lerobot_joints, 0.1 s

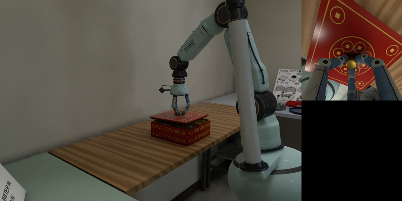R joints 6 4 117 3 51 79, 362 -36 123, -5 3 -100, 4 -100 -3, 21, tips 0 -18 146, 15 9 145, -17 10 146. Torso joints 180. Base. Camera -394 1012 447, 66 -72 -20, -74 -67 0
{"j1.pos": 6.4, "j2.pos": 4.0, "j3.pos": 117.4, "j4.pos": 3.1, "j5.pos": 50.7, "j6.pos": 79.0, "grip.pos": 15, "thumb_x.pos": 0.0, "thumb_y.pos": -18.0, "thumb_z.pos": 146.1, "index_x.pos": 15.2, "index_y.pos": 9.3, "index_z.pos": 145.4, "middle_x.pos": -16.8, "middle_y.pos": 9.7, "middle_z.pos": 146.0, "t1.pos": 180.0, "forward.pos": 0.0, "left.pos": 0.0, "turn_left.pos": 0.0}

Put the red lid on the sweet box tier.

{"j1.pos": 6.2, "j2.pos": 2.8, "j3.pos": 119.4, "j4.pos": 3.5, "j5.pos": 50.7, "j6.pos": 79.2, "grip.pos": 4, "thumb_x.pos": 0.0, "thumb_y.pos": 8.2, "thumb_z.pos": 130.7, "index_x.pos": -14.9, "index_y.pos": -7.9, "index_z.pos": 122.5, "middle_x.pos": 14.4, "middle_y.pos": -11.0, "middle_z.pos": 122.0, "t1.pos": 180.0, "forward.pos": 0.0, "left.pos": -0.1, "turn_left.pos": 0.0}
